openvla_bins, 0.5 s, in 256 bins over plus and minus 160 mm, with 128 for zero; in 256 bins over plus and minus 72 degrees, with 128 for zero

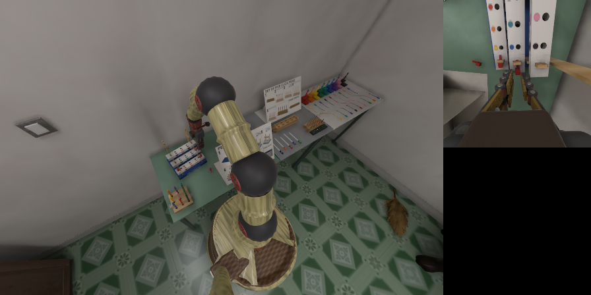R -153 -16 1032, -1 57 82, -62 -65 44, 18. Camera 969, 0 -57 -82

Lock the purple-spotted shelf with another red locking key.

132 133 124 128 128 128 34
